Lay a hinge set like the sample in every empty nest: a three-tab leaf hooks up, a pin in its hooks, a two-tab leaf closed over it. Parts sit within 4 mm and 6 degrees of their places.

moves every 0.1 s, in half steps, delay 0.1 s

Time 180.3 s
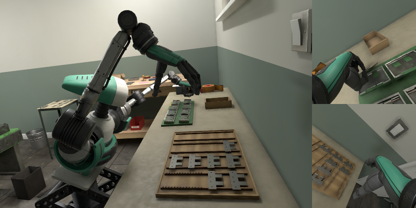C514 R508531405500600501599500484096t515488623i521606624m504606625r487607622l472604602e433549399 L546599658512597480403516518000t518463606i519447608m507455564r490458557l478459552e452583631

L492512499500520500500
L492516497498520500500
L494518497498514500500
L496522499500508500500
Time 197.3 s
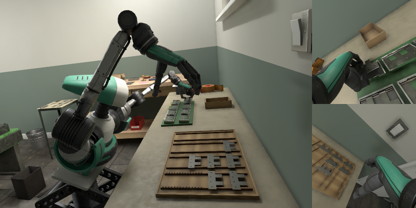C514 R508531405500600501599500484096t515488623i521606624m504606625r487607622l472604602e433549399 L542602658501599486401503516009t518470607i518437609m506455565r490457557l479458552e452584631

hold
hold
L490502501502498498500
L482506502506496499500
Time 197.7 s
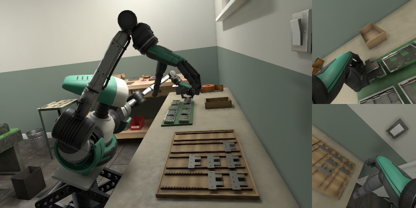C514 R508531405500600501599500484096t515488623i521606624m504606625r487607622l472604602e433549399 L542602658501599486401503516009t518470607i518437609m506455565r490457557l479458552e451584631

L477510503
L482510502502498500500
L490510501
L496510501
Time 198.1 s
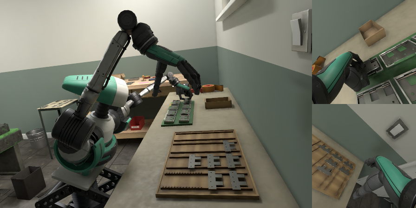C514 R508531405500600501599500484096t515488623i521606624m504606625r487607622l472604602e433549399 L538604659502599489401503514009t518470607i518437609m506455565r490457557l479458552e445586633

L500510500
L500508500
hold
hold
